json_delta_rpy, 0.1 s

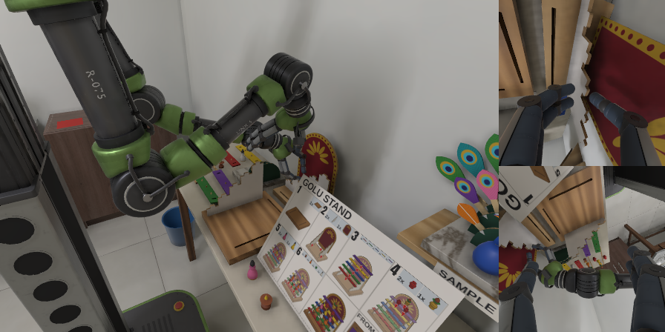R 476 -122 344, -10 50 -86, -95 21 23, 126, tips 0 -75 146, 12 74 147, -12 74 147. L 654 -24 148, 41 -39 -83, 91 17 37, 21, tips 0 20 146, 12 -19 146, -12 -19 146. Base. Camera 108 -662 666, 40 76 -51, 88 -47 -1

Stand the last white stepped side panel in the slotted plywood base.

{"left": {"position": {"x": 3.5, "y": -3.1, "z": -7.0}, "rotation": {"roll": -0.1, "pitch": -0.2, "yaw": 0.1}}}
